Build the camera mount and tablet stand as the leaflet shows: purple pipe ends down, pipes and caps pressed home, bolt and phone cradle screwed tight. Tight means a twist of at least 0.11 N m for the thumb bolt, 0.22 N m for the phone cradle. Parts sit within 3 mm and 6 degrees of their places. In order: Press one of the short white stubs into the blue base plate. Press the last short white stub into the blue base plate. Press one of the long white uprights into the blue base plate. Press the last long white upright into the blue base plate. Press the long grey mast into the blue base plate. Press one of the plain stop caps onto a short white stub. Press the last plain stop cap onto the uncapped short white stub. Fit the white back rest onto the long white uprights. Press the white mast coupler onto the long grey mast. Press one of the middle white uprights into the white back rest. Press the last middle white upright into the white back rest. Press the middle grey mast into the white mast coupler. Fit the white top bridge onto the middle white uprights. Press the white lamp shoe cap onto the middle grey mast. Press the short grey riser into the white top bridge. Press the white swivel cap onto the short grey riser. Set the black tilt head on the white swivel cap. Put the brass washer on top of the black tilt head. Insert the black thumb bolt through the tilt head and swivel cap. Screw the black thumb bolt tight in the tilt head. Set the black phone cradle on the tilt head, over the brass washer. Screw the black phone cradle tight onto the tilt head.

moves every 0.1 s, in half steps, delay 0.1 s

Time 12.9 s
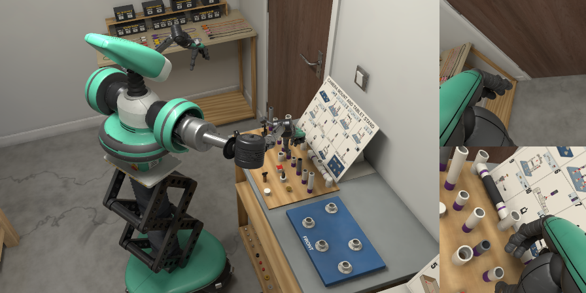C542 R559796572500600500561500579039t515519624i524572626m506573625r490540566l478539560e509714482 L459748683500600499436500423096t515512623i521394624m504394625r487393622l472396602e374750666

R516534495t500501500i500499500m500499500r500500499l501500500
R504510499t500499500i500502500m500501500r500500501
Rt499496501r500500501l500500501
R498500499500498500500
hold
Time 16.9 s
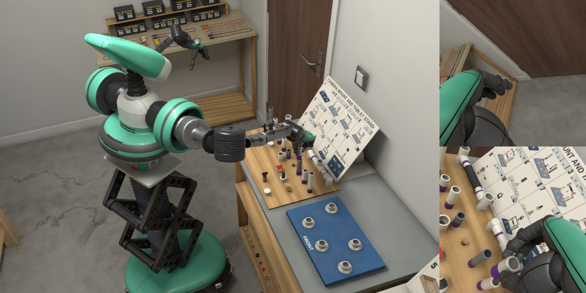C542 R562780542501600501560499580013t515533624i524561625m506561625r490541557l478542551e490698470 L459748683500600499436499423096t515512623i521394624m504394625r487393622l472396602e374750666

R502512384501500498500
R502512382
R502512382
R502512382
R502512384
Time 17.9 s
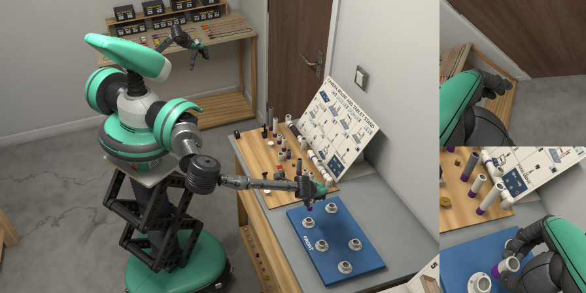C542 R563792489502600503560497580013t515533624i524561625m506561625r490543556l478542551e473714458 L459748683500600499436500423096t515512623i521394624m504394625r487393622l472396602e374750666

R501526496499500497500
hold
hold
hold
R499506502504500506500
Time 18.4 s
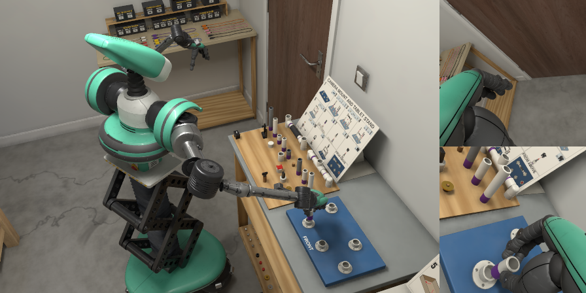C542 R563799487503600503560496580013t515533624i524561625m506561625r490543556l478542551e474718458 L459748683500600499436499423096t515512623i521394624m504394625r487393622l472396602e374750666

R501512504508500509500
R501512504506500506500
R499510502
R498508499
R500506500
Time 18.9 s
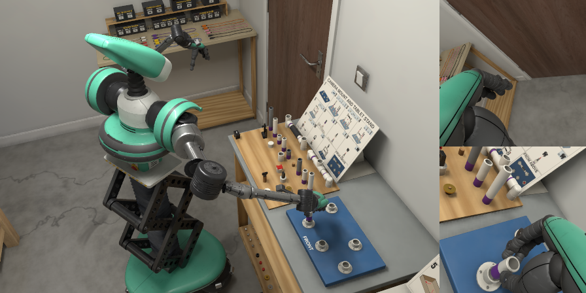C542 R563801488498600506560496580013t515533624i524561625m506561625r490543556l478542551e476720458 L459748683500600499436499423096t515512623i521394624m504394625r487393622l472396602e374750666

R500508500
R500510500t502513495i498492497m500495498
R500512500
R500514500
R500516500t502517495i499490497m500493498
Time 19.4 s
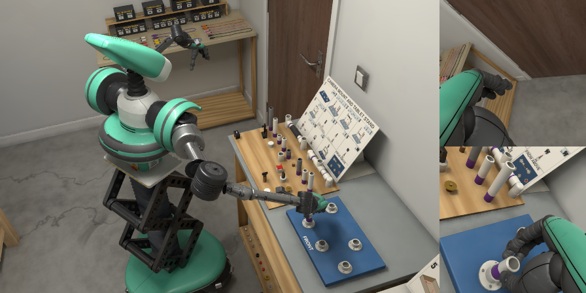C542 R563804488498600506561496579013t515533623i523561625m506561625r490543556l478542551e477721459 L459748683500600499436499423096t515512623i521394624m504394625r487393622l472396602e374750666

R498516499t502521493i498488496m500491497
Rt502522492
Rt502519493
R500500500t502517494i499489496m500492497
Rt502515495i499490496m500493497
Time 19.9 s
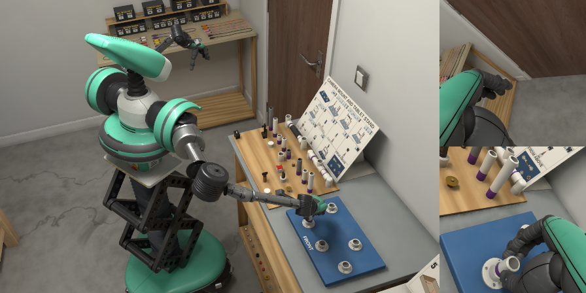C542 R563807488499600506561496579013t515534624i523561625m506561625r490543556l478542551e477722459 L459748683500600499436499423096t515512623i521394624m504394625r487393622l472396602e374750666

Rt501511497i499493498m500495498
Rt500504499i499498499m500498499
Rt500500499i499501500m500501500
Rt500499500i499502500m500501500
Rt500499500i500502500m500502500
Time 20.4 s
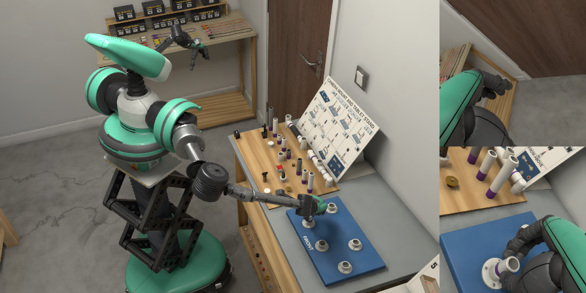C542 R563807488499600506561496580016t515532624i523562625m506563625r490543556l478542551e478722459 L459748683500600499436499423096t515512623i521394624m504394625r487393622l472396602e374750666

Rt500498500i500502500m500502500
Rt500495500i500506500m500506500r500499501l500499501
Rt500491500i500508500m500508500r500497503
Rr500498506l501498505
Rl501499503
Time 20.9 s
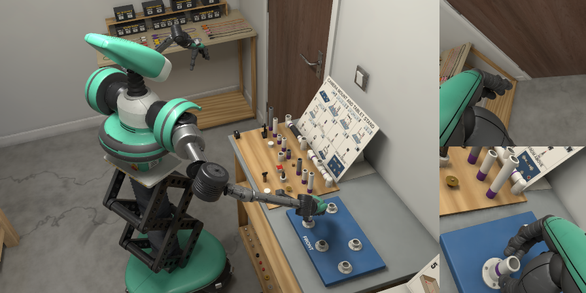C542 R563807488498600506561496580027t515526624i523568625m506569625r490541557l478541552e478722459 L459748683500600499436499423096t515512623i521394624m504394625r488393622l472396602e374750666

Rl501498504
Ri501501500r500500502l500499504
R497500501r500500502
R487502508494500498500r500500502
R476508515488500498500r500500502l501500501
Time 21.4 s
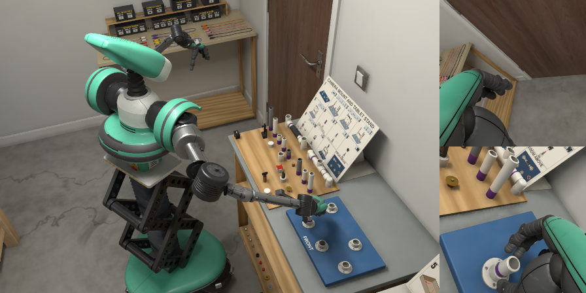C542 R563807488499600506561496579036t515522624i524572625m506572625r490540564l478539558e477721459 L459748683500600499436499423096t515512623i521394624m504394625r487393622l472396602e374750666

R469512515490500499500r500500502
R469514510
R477518505
R489520501
R496522499
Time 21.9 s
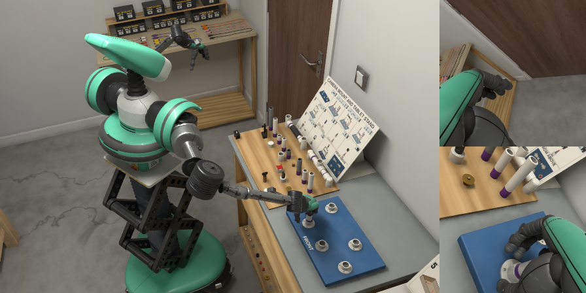C542 R557810491500600500561500580036t515522624i524572625m506572625r490540566l479539559e474719458 L459748684500600499436499423096t515512623i521394624m504394625r487393622l472396602e374750666

R500522500
R497526497
R498530495499500502500r500500501
R498532495499500504500
hold
